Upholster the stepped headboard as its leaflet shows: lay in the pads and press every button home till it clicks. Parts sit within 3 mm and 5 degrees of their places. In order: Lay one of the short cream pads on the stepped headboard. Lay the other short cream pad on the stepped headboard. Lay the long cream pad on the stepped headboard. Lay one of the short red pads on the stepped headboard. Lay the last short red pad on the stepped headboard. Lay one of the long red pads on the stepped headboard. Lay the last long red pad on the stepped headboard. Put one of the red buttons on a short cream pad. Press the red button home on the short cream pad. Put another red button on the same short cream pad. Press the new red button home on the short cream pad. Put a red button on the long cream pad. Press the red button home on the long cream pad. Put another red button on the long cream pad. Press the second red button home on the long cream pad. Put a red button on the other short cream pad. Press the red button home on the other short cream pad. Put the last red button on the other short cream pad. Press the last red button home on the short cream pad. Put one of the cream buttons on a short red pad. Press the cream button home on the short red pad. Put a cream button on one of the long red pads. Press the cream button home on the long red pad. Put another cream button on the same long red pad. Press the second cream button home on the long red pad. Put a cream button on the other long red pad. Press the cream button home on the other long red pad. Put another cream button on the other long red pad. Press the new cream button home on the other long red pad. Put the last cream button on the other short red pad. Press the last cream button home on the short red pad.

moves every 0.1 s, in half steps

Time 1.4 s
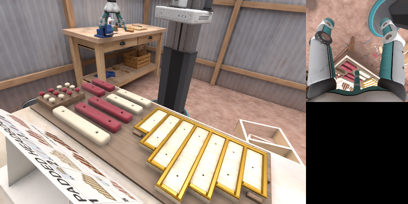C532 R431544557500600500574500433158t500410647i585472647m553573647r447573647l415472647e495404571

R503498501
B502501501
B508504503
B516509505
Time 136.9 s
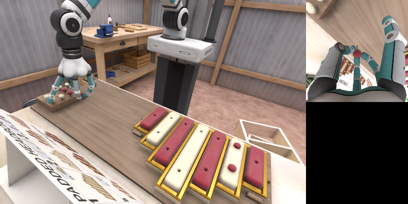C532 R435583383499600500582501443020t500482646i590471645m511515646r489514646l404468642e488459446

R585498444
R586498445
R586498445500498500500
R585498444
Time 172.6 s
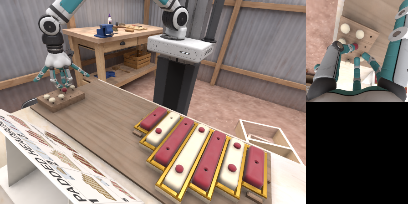C532 R399592419500600500542499409029t500478646i613464629m513518646r487518646l389464631e469466460

R485506510
hold
hold
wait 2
R500500500
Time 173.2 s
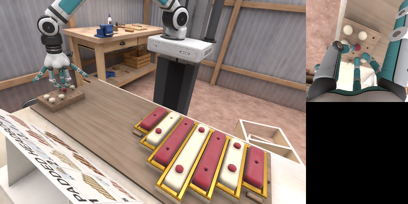C532 R398592420500600500542500409029t500478646i613464629m513518646r487518646l389464631e468467460

R500502500
hold
hold
hold
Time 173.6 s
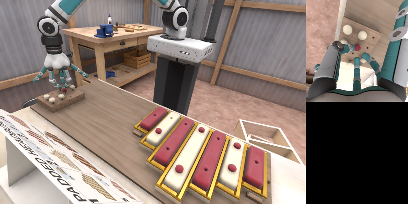C532 R399593420500600500542500409029t500478646i613464629m513518646r487518646l389464631e468467460

R499514503
R499528503
R499530503
R498526501
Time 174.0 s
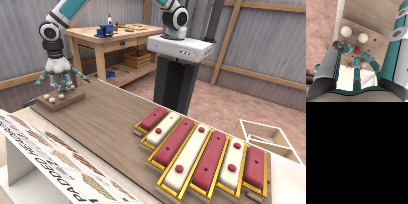C532 R399597420500600500542500409029t500478646i613464629m513518646r487518646l389464631e466470459

R498518501
R499510503
R499504503
hold
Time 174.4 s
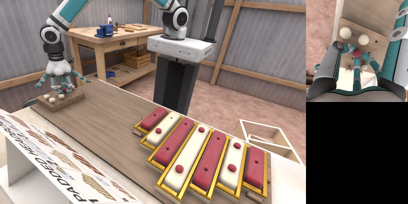C532 R398600420500600500542500409029t500478646i613464629m513518646r487518646l389464631e465471459

Rt500501500m499499500r501499500
Rt500504500m497496500r503496500
Rt500504500
Rt500501500m499499500r501499500
Rt500504498i499500501m498497498r502497498l500500499
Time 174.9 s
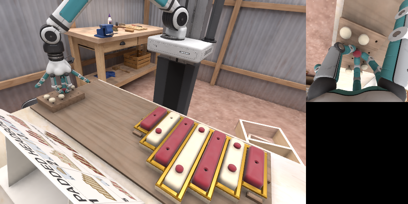C532 R398600420500600500542500409023t500481647i613464629m512516647r489515647l389464631e465471459

Rt500508496i496501504m496494496r504494496l503501502
Rt500509495i493502506m495493496r505493496l506502505
Ri493502506l505502504
Rt500508496i494502505l504501503
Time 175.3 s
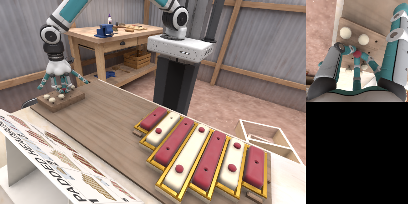C532 R398600420500600500542500409019t500482645i606465635m511515646r490514646l398467639e465471459

Ri494502505
Ri494502504l501500500
R499496503
R499478503
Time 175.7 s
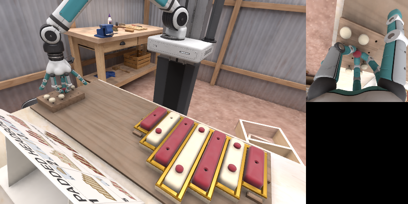C532 R398600420500600500542500409019t500482646i600468640m511515646r490514646l403468642e465471459

R499456503i496502503
R503440501i494502503
R515434498500498500500
R546444487500494500500
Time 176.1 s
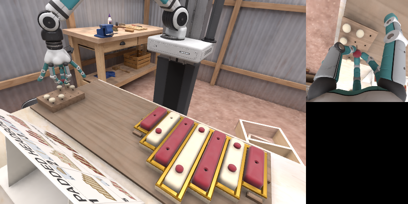C532 R401586419499600500543500410019t500482646i593470643m511515646r490514646l405469643e470464461

R580462477500490500500i496501502
R599480473500488500500
R603492472501486497500
R603498472501486497500
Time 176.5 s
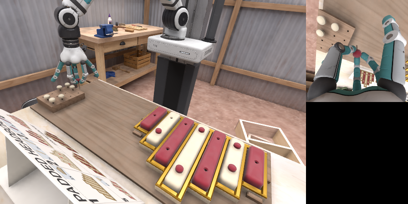C532 R423582413500600500551500414019t500482646i590471645m511515646r490514646l405469643e482453460

R603500472499488498500
R603500472499486498500
R603500472500486500500
R603500472500488500500
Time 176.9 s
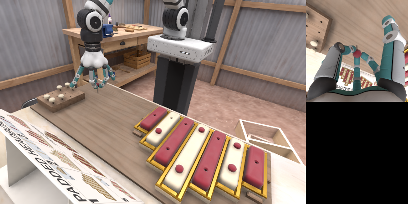C532 R447583406499600500560501420019t500482646i590471645m511515646r490514646l405469643e493447458

R603498472499488498500
R603498472501486497500
R604500469501486497500
R604500469499486498500
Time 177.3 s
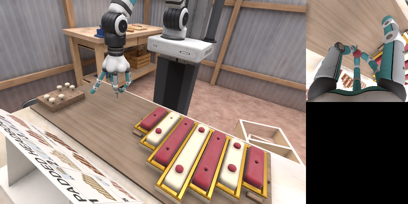C532 R471583399499600500568501427019t500482646i590471645m511515646r490514646l405469643e504443456

R603500472499486498500
R603498472499486498500
R603498472499486498500
R603498472499488498500
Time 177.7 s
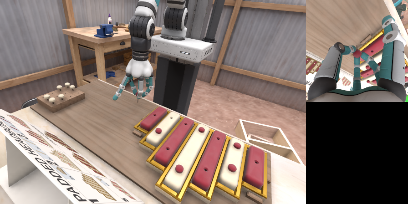C532 R494583392499600500575501434019t500482646i590471645m511515646r490514646l405469643e514441454

R603500472499488498500
R603500472499486498500
R600500472499486498500
R593500474501488497500
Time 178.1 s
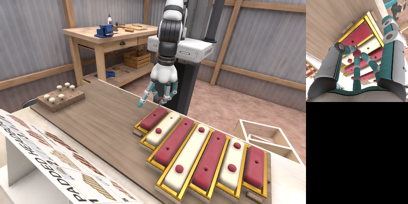C532 R517583386499600500582501442019t500482646i590471645m511515646r490514646l405469643e524441451

R580504477501490497500
R556508483499492498500
R532510491
R513506499
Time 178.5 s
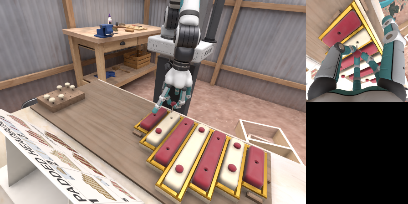C532 R528585382500600500584500446019t500482646i590471645m511515646r490514646l405469643e530443447

hold
hold
R498498501
R500500500
R500510500
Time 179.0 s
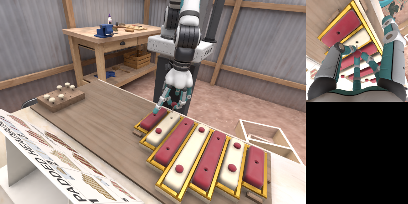C532 R529585382500600500584500446019t500482646i590471645m511515646r490514646l405469643e530443447

R502522499
R502528499
R500528500
R498526501
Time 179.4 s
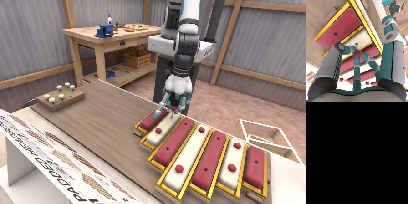C532 R529591382500600500584500446019t500482646i590471645m511515646r490514646l405469643e530446443

R498524504
R498522504
R499520503
R499518503
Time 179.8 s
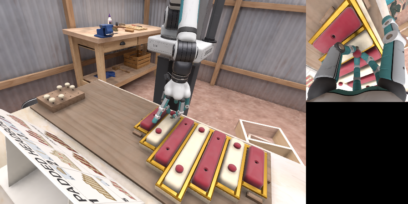C532 R529596382500600500584500446019t500482646i590471645m511515646r490514646l405469643e530449439

R498514501
R498512501
R499508503t500506497m497496498r504496498l496499498
Rt500502499m499499499r501499499l499500499
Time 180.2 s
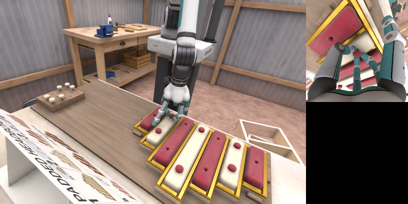C532 R529600382500600500584500446020t500482646i590471645m511515646r490514646l404469643e530451437

Rt500499500m500501500r499500500l501500500
Rr499500500
Rt500499500m501500500r500501500l503501502
Rm501501500r500501500l501500501
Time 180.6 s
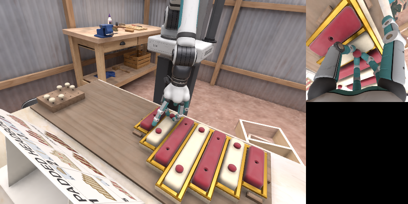C532 R529600382500600500584500446022t500481646i590471645m511516646r489515646l405469643e530451437

Rt500498500i504499498m502502500r498503500l499500500
Rt500498500l497499499
Ri507498496l493498496
Rt500498500i513496492m501501500l493498495
